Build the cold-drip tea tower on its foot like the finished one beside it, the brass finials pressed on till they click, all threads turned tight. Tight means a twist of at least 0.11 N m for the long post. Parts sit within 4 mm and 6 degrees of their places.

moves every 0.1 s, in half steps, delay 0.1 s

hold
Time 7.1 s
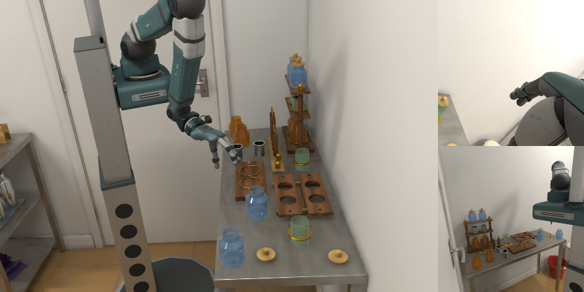C526 R490650522533588465554452431096t515488623i524605624m506606625e473534536

hold
Ri501500500
Ri502500500m501500500
Rm502500500
Rm502500500
hold
Ri501500500
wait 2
B500500505
B499500516
B499500532
R500500502 B498500548
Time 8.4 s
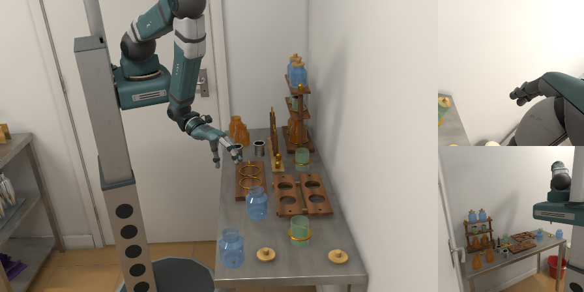C526 R491650524533588466555452432096t515488623i524605624m506606625e474534537

B497500559
B497500566
R500500500 B497500570
B497500569
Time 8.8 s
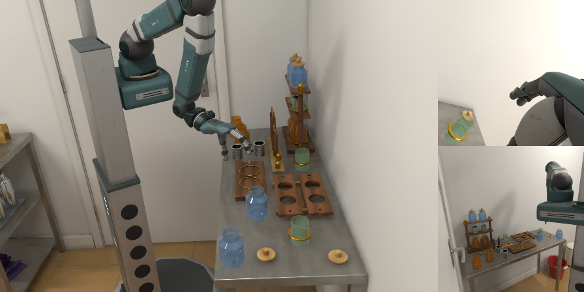C526 R500650538539588472566452442096t515488623i524605624m506606625e481534548

B498500563
B498500555
B498500543
B498500528
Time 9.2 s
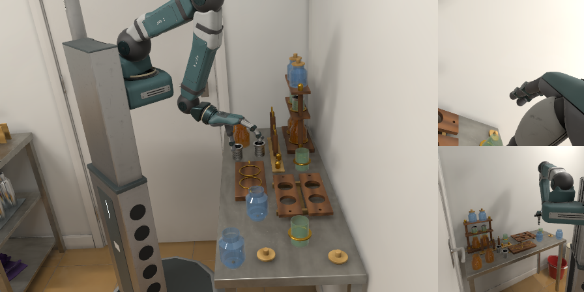C526 R508650558544588480577452457096t515488623i524605624m506606625e488534565

B499500513
R500500498 B498500507
B495500513
B491500526
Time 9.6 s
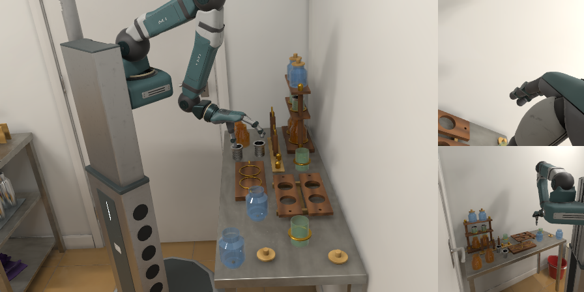C526 R509650561544588482578452460096t515488623i524605624m506606625e488534566

R498498500 B486499539
B482499549
R500500502 B479499557
B477499563
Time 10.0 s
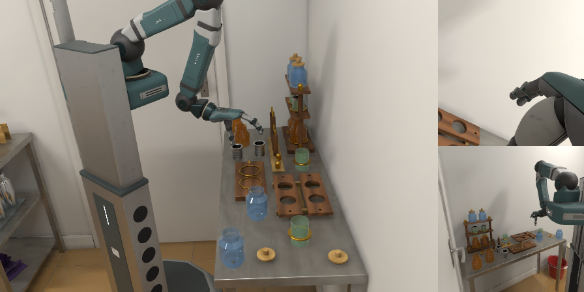C526 R507650570546588488583452470096t515488623i524605624m506606625e485534573

B475498571
B473498575
B472498577
R500500500500500500500 B472498577
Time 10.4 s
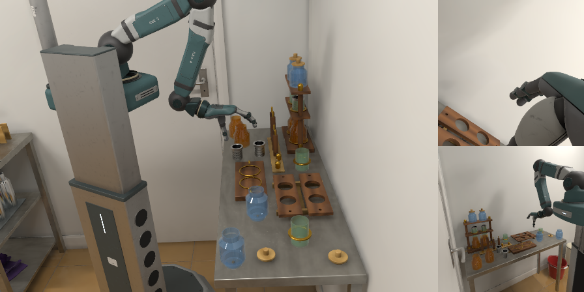C526 R502650582548588497587452486096t515488623i524605624m506606625e480534580

B472498577
B473498574
B475498569
B477498564
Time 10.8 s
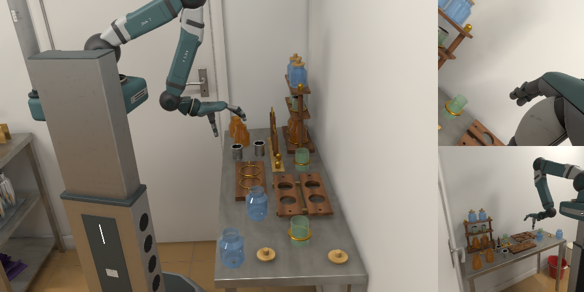C526 R492650596547588510587452509096t515488623i524605624m506606625e470534590

R500500500 B479499555
B483499546
B487499536
B491499527
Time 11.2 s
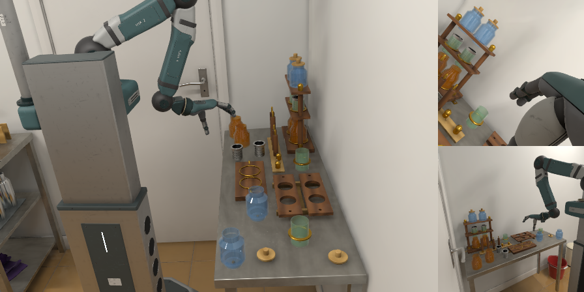C526 R484650603545588517585452523096t515488623i524605624m506606625e464534594

B495499514
R502500498
hold
hold
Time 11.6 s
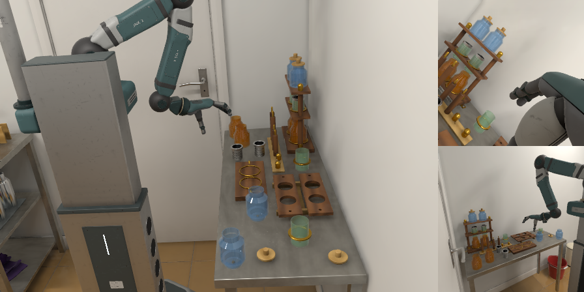C526 R482650605544588518584452526096t515488623i524605624m506606625e463534594

hold
hold
R500504500 B500500500
R500514500e500516500
R500530500e500530500
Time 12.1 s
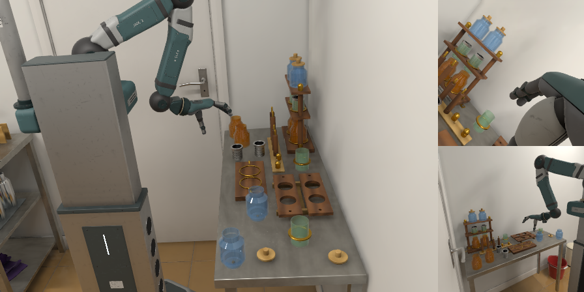C526 R482650605544588518584452526096t515488623i524605624m506606625e463534594

R500544500e502546500
R500550500e506552501
R500544500e502546500
R500540500e500540500
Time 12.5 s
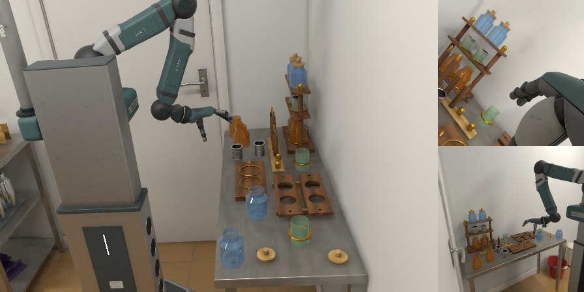C526 R482659605544588518584452526096t515488623i524605624m506606625e464543594

R500538500e498538500
R500536500e496534499
R500526500e492524497
hold
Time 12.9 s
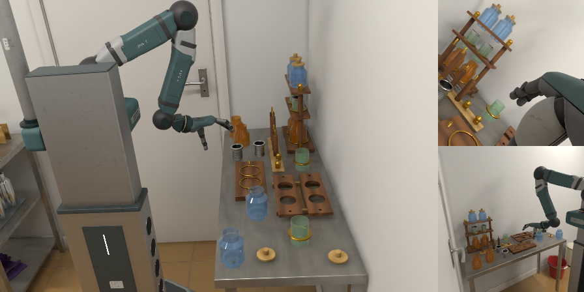C526 R482668605544588518584452526096t515488623i524605624m506606625e464552594

hold
hold
hold
hold
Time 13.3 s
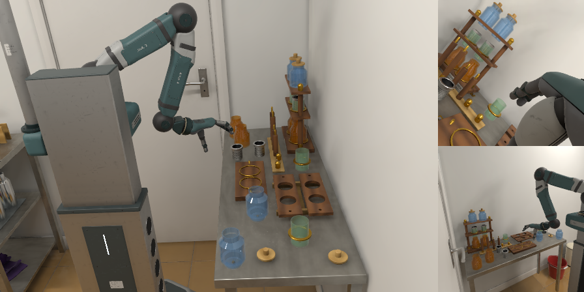C526 R482669605544588518584452526096t515488623i524605624m506606625e463553594

R524498526497494504500t500506501i500491501m500493500
R550496556497490508500t500511501i500485501m500488500
R567494577496488512500t500515501i500487500m500488500
R578492587494486513500t500513500i500489500m500488500
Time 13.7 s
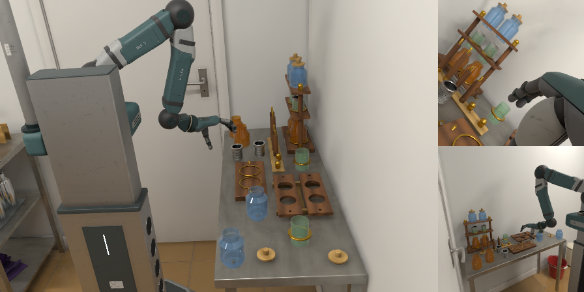C526 R489669613540590519584456531084t515496624i524593626m506597625e458546597

R581490592492486515500t500512500i500488500m500488500
R581490594489488519500t500512500i500488500m500488500
R580490596489488521500t500512500i500488500m500488500
R580488596489490519500t500511500i500495500m500488500
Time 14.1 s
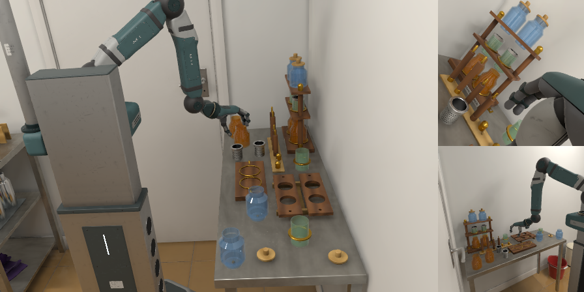C526 R506667633527595516585469542053t515512625i524579625m506582625e452540601

R581490594489490519500t500508500i500495500m500495500
R579492593487490518500t500502500m500495500
R579492593487492518500t500498500i500499500m500499500
R579492593489492517500t501508498i499495499m500494498
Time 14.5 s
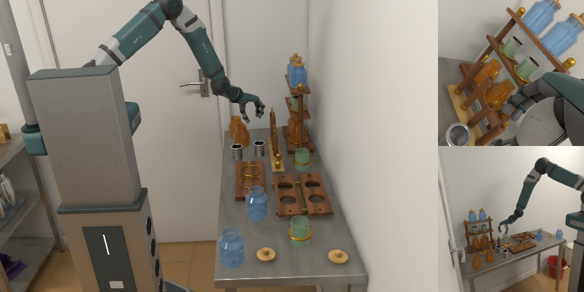C526 R523665653512599508585485550038t515520625i524572625m506573625e453546606

R579494591490492515500t500501500i500499500m500499500
R575498589492494511500t500510498i500495499m500495499
R560506570495496507500t499498501i500502501m500502501
R543510549497496504500
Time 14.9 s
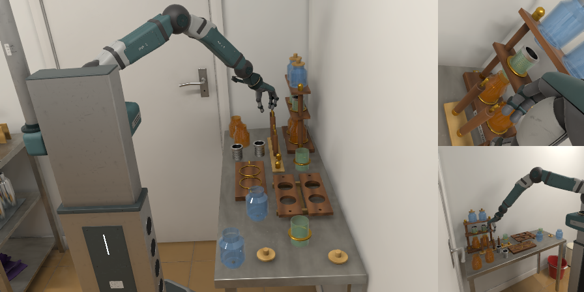C526 R538664670502600501584497555031t515524624i524570625m506570625e457558612

R522508526
R507502509500500500500t500498500i500501500
hold
hold
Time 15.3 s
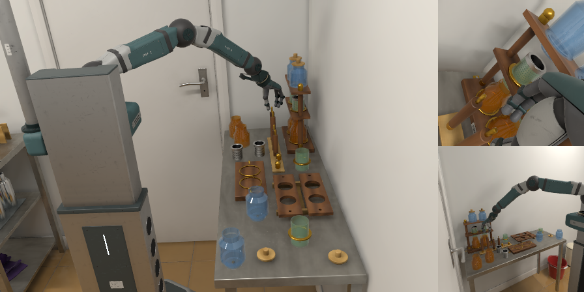C526 R543665677500600500583501556035t515522624i523572626m506572625e459568615

R502520500
R502538500
R500546500
R500542500502500498500
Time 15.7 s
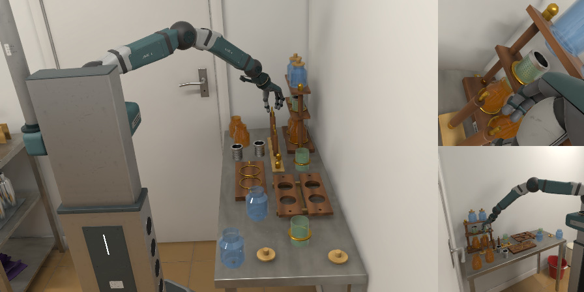C526 R544671677500600500583500556035t515522624i523572626m506572625e460573615

R500542498
R500540498
R500532500500500500500
R500522500
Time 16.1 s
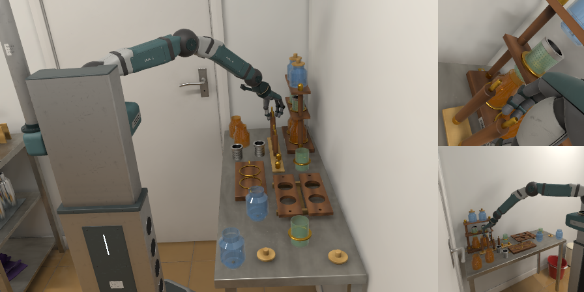C526 R544679677500600500583500556035t515522624i523572626m506572625e461579616

R500510500
hold
hold
Rt500505500i500494500m500495500
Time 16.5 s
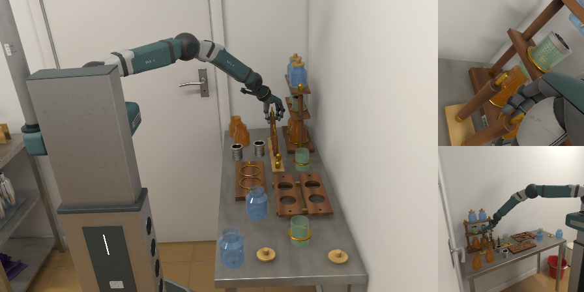C526 R544682677500600500583500556035t515522624i523572626m506572625e461580616

hold
Rt500505500i500494500m500495500
Rt500504500i500494500m500495500
Rt500504500i500494500m500495500
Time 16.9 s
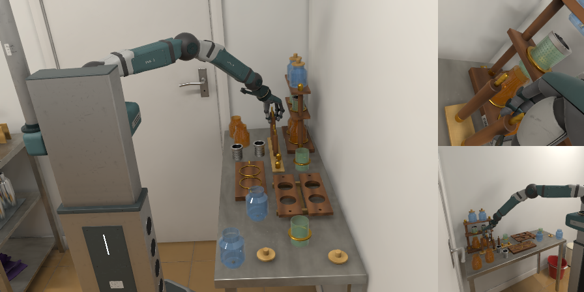C526 R544682677500600500583500556023t515528624i524565626m506566625e461580616

Rt500504500i500493500m500495500
Rt500501500i500498500m500495500
Rt500499500i500499499m500495500
Rm500495500
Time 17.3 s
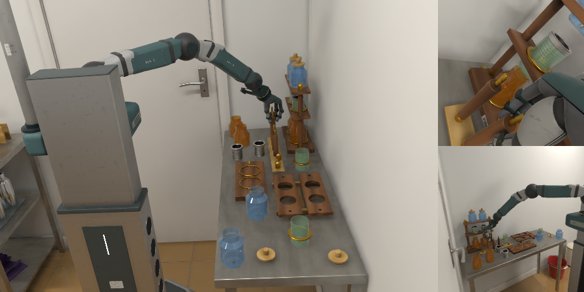C526 R544681677500600500583500556017t515528625i524562626m506559626e461580616

Rm500494500
Rt501504499i500498499m500499499
Rt501510498i499496499m500498498
R500498500t501513497i499495499m500498498
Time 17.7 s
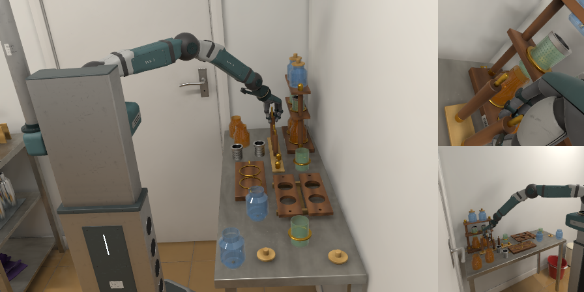C526 R544682677500600500583500556015t515529624i524561625m506557625e461580616

R500484500t501512497i499494499m500496498
R500468500i499493498
R496456497
R489448492t501511497i499492497
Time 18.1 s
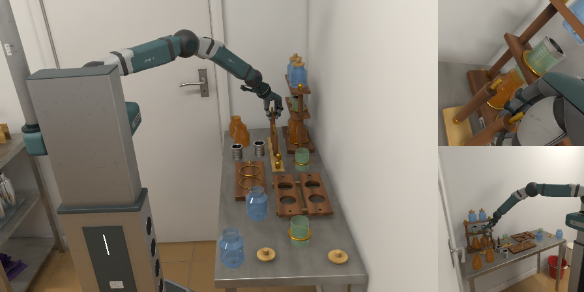C526 R543676676500600500583499556014t515530624i524561626m506557625e460575616

R466446472t501513496m500495497
R442448444500502500500t501514496i498491497m500494497
R438458415500506500500t501515495
R450472395500510502500
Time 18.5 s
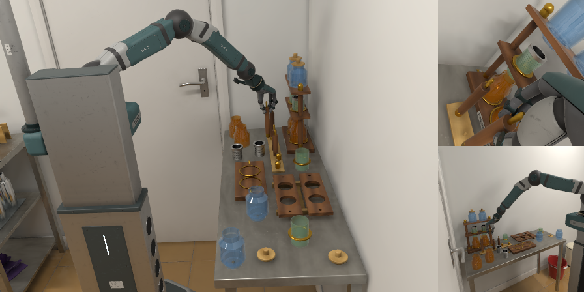C526 R535666668501600501584499555013t515530624i524561625m507557625e457560613

R462488383500514502500t501515496
R468500378500516502500
R471506376500518502500
R471508374498518502500
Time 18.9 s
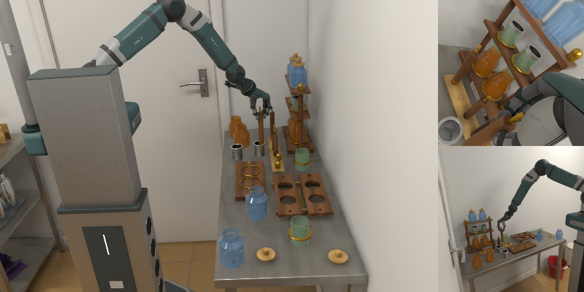C526 R527664643501600501589499546013t515531624i524561625m507557625e454544602

R473510374498520502500
R473512374500520502500
R473510374500522500500
R473510372498522500500
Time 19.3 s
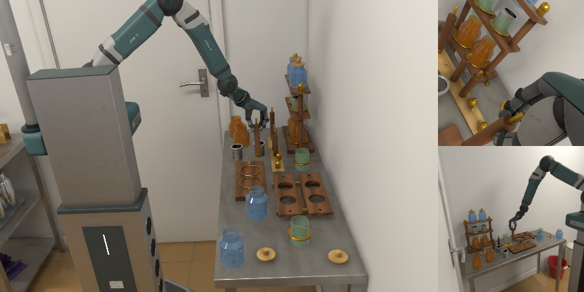C526 R520666614501600501596499530013t515531624i524561625m507557625e454536589

R473510374498524502500
R471512374500526502500
R471512376500526500500
R472514380498524500500
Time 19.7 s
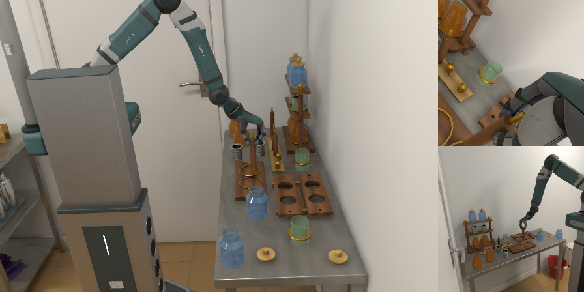C526 R514668591501600501599499514013t515531624i524561625m507557625e454534580

R477516401498520500500
R485518429500516502500
R492512458
hold
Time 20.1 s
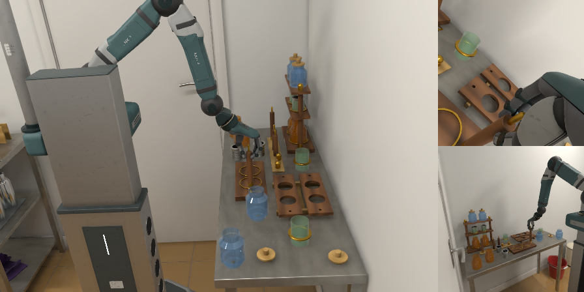C526 R510672572500600500600500500013t515531624i524561625m507557625e456535569

hold
R500500498500500500500
hold
hold
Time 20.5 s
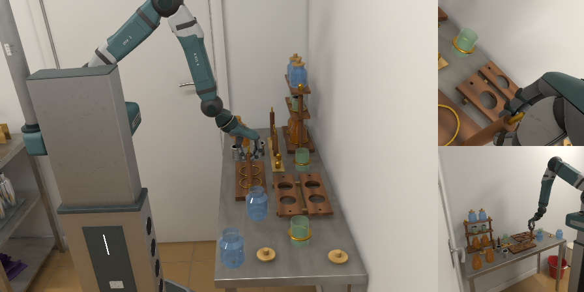C526 R510672572500600500600500500013t515531624i524561625m507557625e456535568

R500506500502504498500
R498512498505506497500
R498516498503504496500
R500516500
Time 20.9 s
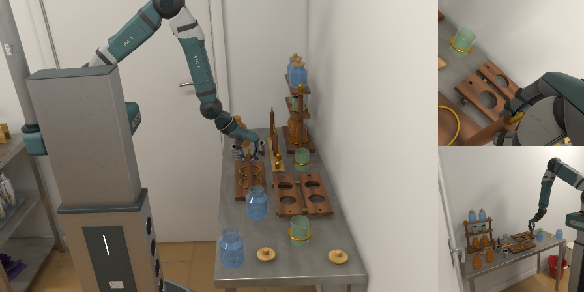C526 R510674572502600502600498497013t515531624i524561625m507557625e457536568

R500516500
R500512500
R500506500
hold
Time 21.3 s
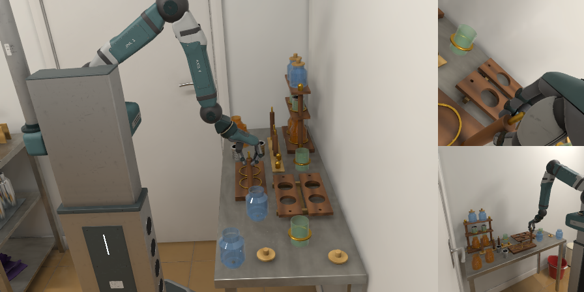C526 R510677572502600502600498497013t515530624i524561625m507557625e459539568

Rt502515495i498490496m499495498
hold
Rt502511497i499493498m500497499
R500500500500500502500t501504500i500498500m500499500
R500500500500498502500t500499500i500501500m501501500
R502500500497496504500t500497500i500503500m500503500
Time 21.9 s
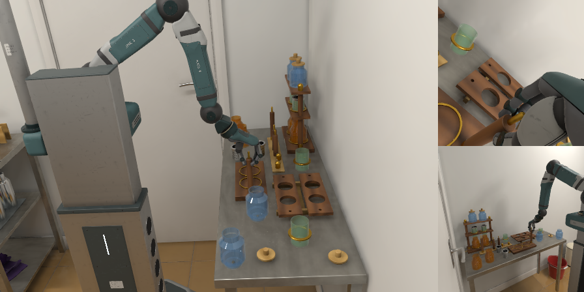C526 R510677572501600502600499497015t515529625i525562626m506557625e459539568

R502500502495492507500t500495500i500505500m500505500
R505500505484474526500t500490500i499510500m500515500
R511498506475454545500t500493500m500512500
R511496508474444553500t500497500i500505500
